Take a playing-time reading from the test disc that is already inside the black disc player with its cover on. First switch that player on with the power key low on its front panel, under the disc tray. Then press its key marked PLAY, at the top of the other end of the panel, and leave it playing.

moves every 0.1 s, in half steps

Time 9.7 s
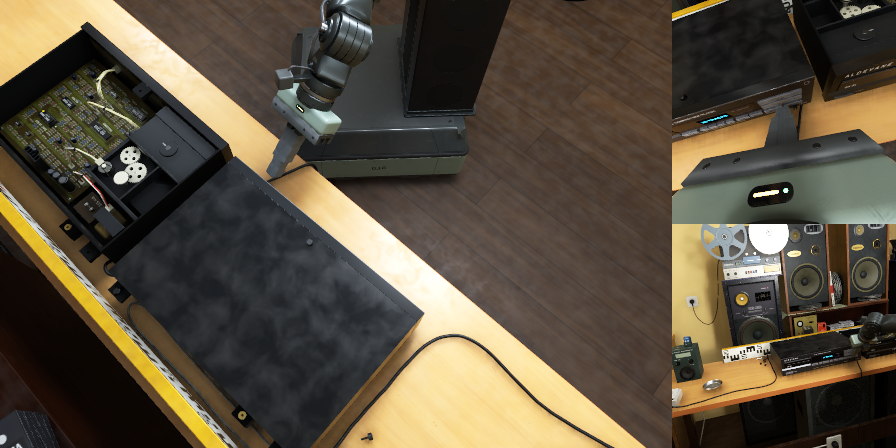C566 R466710364451573452430500572000e500661421

R488500490500498500500
R485500486
R489500488
R492500490
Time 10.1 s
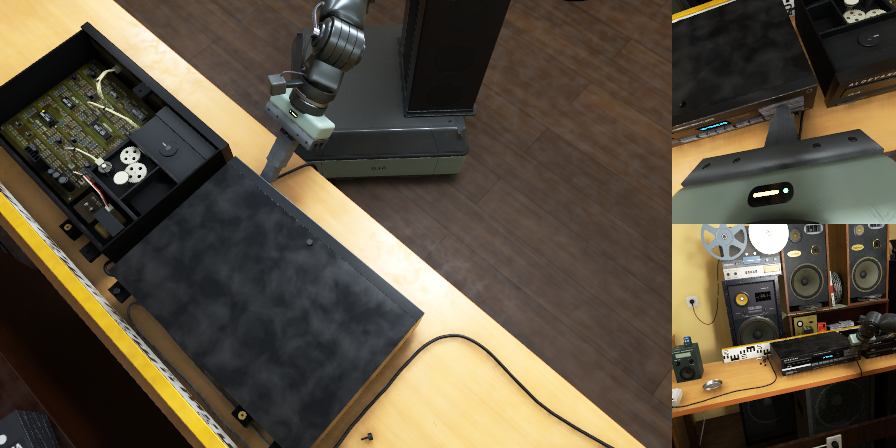C566 R463710362451573452430500571000e498661419

R494500491
hold
hold
hold
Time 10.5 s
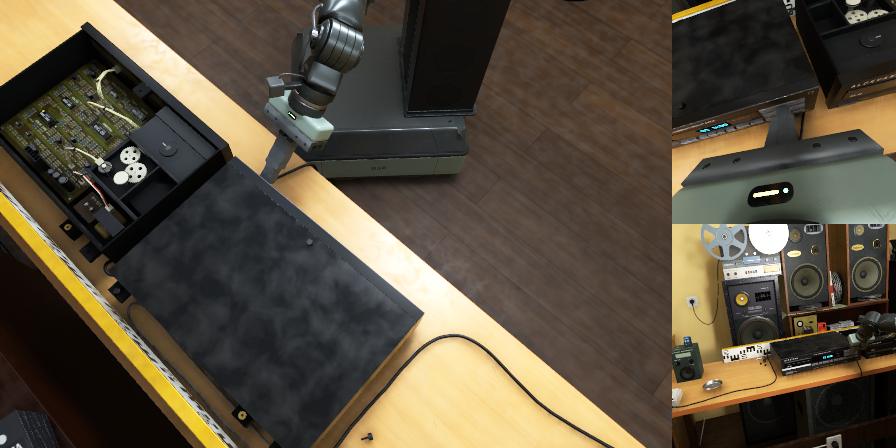C566 R463710361452573452430500571000e497661418

R510500507
R530500517500500500540
R562504519501500498540
R588508515504500498540
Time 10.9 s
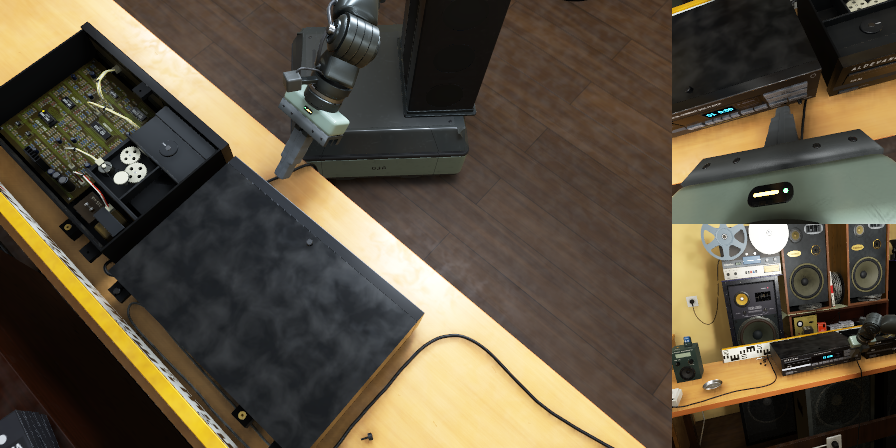C566 R472711364452574452430500571000e503661421

R601510506505500496540
R598512500506500494540
R577512495504500493540
R551510495503500495540
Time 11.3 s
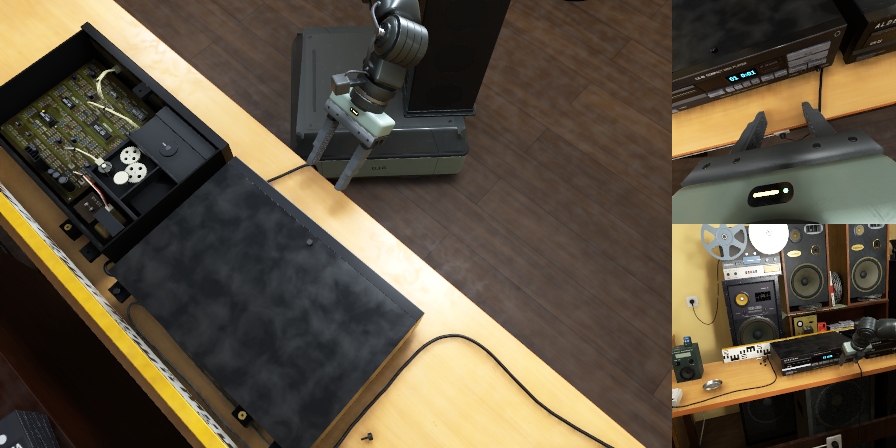C566 R490713365454577455430500571076e517661420

R525506498502500497540
R508502498501500498530
hold
R500500500
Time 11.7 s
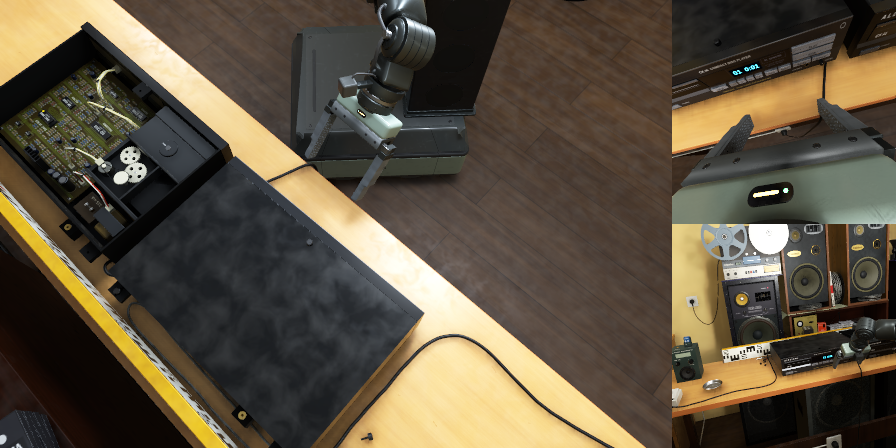C566 R492713364455578456430500571110e520661419

hold
hold
hold
hold
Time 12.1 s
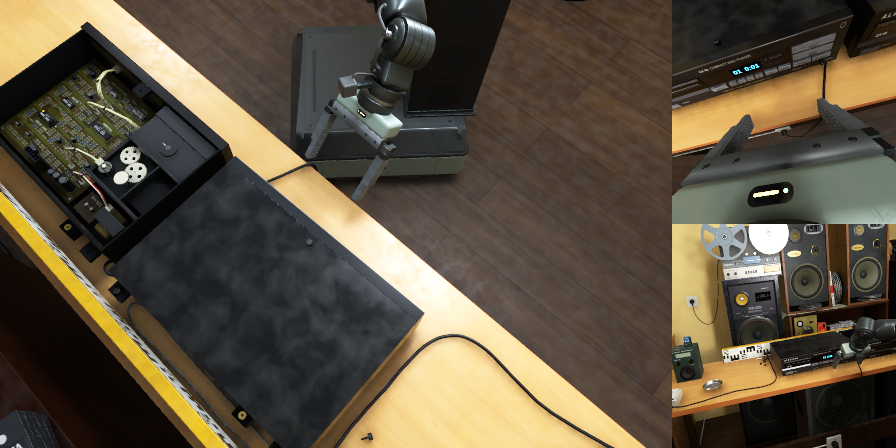C566 R492713364455578456430500571110e520661419

hold
hold
hold
hold
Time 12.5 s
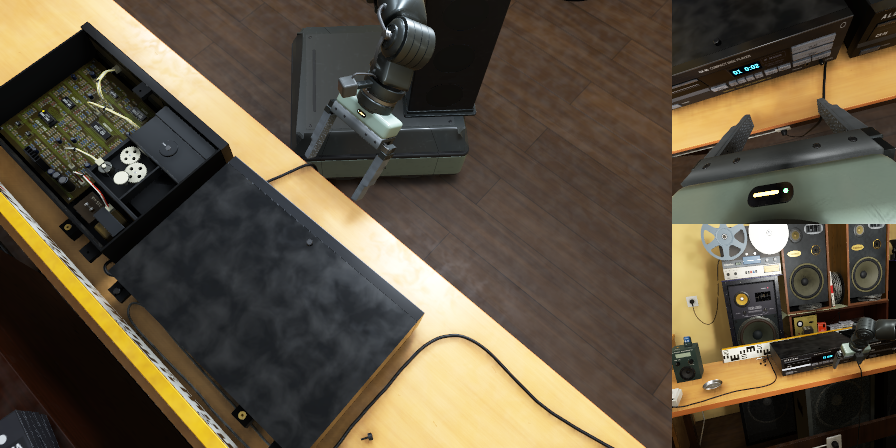C566 R492713364455578456430500571110e519661419

hold
hold
hold
hold
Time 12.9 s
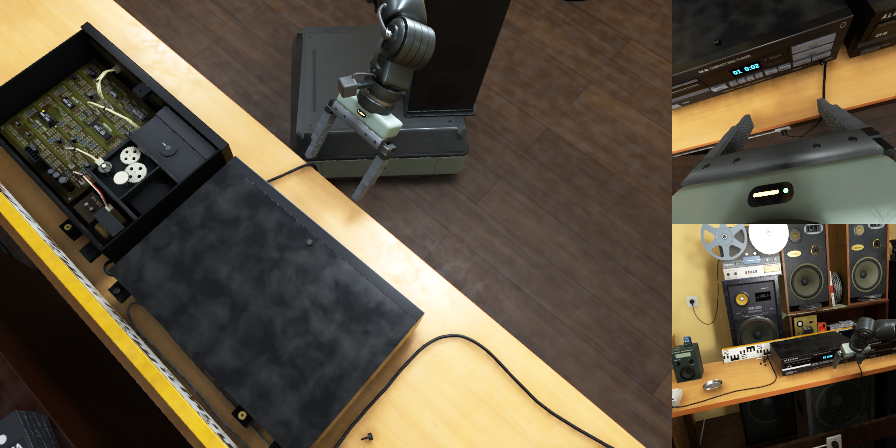C566 R492713364455578456430500571110e519661419

hold
hold
hold
hold
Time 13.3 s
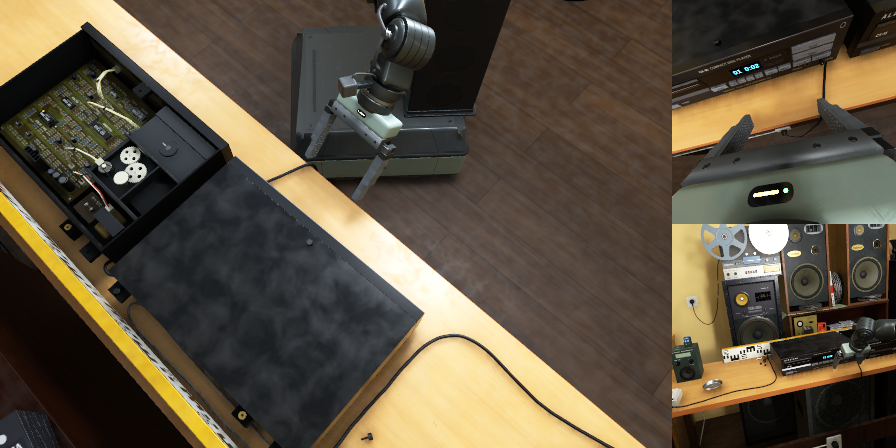C566 R492713364455578456430500571110e519661419

done
